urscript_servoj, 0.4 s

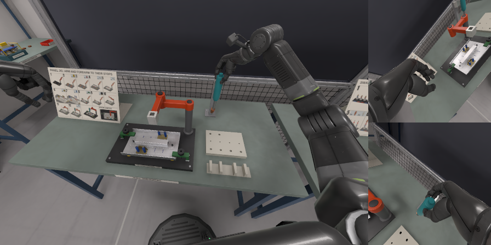R joints 71 43 -42 82 66 -81 27, 597 -260 306, 0 26 -97, 100 7 2, 26, tips 16 27 124, 24 67 125, 6 69 125, -10 40 60, -21 39 54. L joints 70 64 -31 97 90 -94 -6, 452 358 371, 0 0 -100, -82 57 0, 12, tips 15 -33 125, 24 -60 126, 6 -61 125, -10 -40 66, -22 -39 60. Torso joints 374. Base. Head -9 47. Camera 72 -12 616, 67 -11 -73, -15 -99 0
servoj([1.2423, 0.7473, -0.7283, 1.4334, 1.1432, -1.4144, 0.4741]) # right
rq_move(185) # right
set_thumb([0.016, 0.027, 0.124]) # right
set_index([0.024, 0.067, 0.125]) # right
set_middle([0.006, 0.069, 0.125]) # right
set_ring([-0.010, 0.040, 0.060]) # right
set_little([-0.021, 0.039, 0.054]) # right
servoj([1.2203, 1.1224, -0.5406, 1.7002, 1.5691, -1.6454, -0.1124]) # left
rq_move(222) # left
set_thumb([0.015, -0.033, 0.125]) # left
set_index([0.024, -0.060, 0.126]) # left
set_middle([0.006, -0.061, 0.125]) # left
set_ring([-0.010, -0.040, 0.066]) # left
set_little([-0.022, -0.039, 0.060]) # left
set_torso([0.374])
set_base([0.000, 0.000, 0.0000])
set_head([-0.1554, 0.8194])

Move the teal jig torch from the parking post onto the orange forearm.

servoj([1.2673, 0.7414, -0.7259, 1.4238, 1.1481, -1.4360, 0.4730]) # right
rq_move(224) # right
set_thumb([0.018, 0.054, 0.115]) # right
set_index([0.022, 0.053, 0.121]) # right
set_middle([0.005, 0.055, 0.120]) # right
set_ring([-0.010, 0.041, 0.058]) # right
set_little([-0.021, 0.040, 0.052]) # right
servoj([1.2195, 1.1237, -0.5398, 1.7013, 1.5701, -1.6450, -0.1124]) # left
set_little([-0.021, -0.039, 0.059]) # left
set_base([0.000, 0.000, 0.0004])
